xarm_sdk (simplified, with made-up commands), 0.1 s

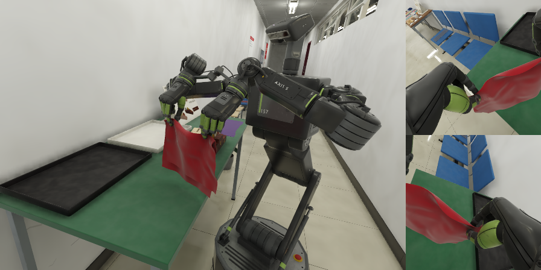R 488 -189 1019, 1 -4 -100, 100 0 1, 0, tips 16 40 122, 17 55 124, 7 45 63, -10 43 56, -22 42 51. L 488 -24 1020, 0 -21 -98, -100 -1 0, 0, tips 16 -39 123, 16 -54 125, 7 -44 67, -10 -42 59, -22 -41 53. Base. Camera 949 384 1235, -69 -64 -33, -69 72 6
right.set_servo_cartesian([488.3, -189.2, 1018.7, 179.6, 2.1, 90.1])
right.set_gripper_position(0)
right.move_thumb(15.7, 40.1, 122.5)
right.move_index(16.9, 55.1, 123.6)
right.move_middle(6.7, 45.2, 63.0)
right.move_ring(-9.9, 43.1, 56.2)
right.move_little(-22.0, 41.8, 51.1)
left.set_servo_cartesian([487.7, -24.1, 1019.6, 180.0, -12.3, -89.6])
left.set_gripper_position(0)
left.move_thumb(15.7, -39.2, 123.5)
left.move_index(16.4, -54.4, 124.7)
left.move_middle(6.6, -44.1, 66.7)
left.move_ring(-9.8, -41.8, 58.9)
left.move_little(-21.8, -40.8, 53.5)
base.move(0.0, 0.0, 0.0)

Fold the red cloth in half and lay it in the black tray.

right.set_servo_cartesian([488.3, -189.1, 1018.8, 179.6, 2.1, 90.1])
right.move_thumb(16.6, 44.3, 120.4)
right.move_index(17.6, 49.8, 121.6)
right.move_ring(-9.9, 42.7, 56.6)
right.move_little(-21.7, 41.9, 51.0)
left.set_servo_cartesian([487.7, -24.0, 1019.7, 180.0, -12.3, -89.6])
left.move_thumb(15.5, -42.2, 122.6)
left.move_index(17.4, -51.6, 123.8)
left.move_middle(6.6, -44.1, 66.8)
left.move_ring(-9.9, -42.0, 58.5)
left.move_little(-21.2, -40.7, 52.9)
base.move(0.1, 0.0, 0.0)
